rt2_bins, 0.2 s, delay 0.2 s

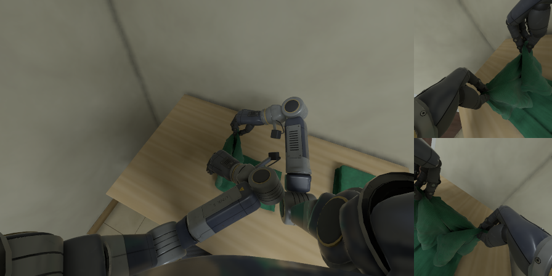R 485 -177 986, 3 26 -97, 48 84 24, 0, tips 15 38 124, 21 50 126, 4 49 126, -13 47 121, -28 49 109. L 343 -83 987, 18 13 -97, -79 -57 -22, 0, tips 17 -38 124, 22 -53 127, 9 -52 127, -13 -47 121, -28 -49 109. Base. Camera 103 -10 1547, 55 -6 -83, -11 -99 0

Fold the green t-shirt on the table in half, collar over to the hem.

0 127 129 128 128 128 128 255 128 128 128 128 128 128 128 128 128 128 128 128 128 128 128 127 128 128 128 128 128 255 128 128 128 128 128 128 128 128 128 128 128 128 128 128 128 128 128 128
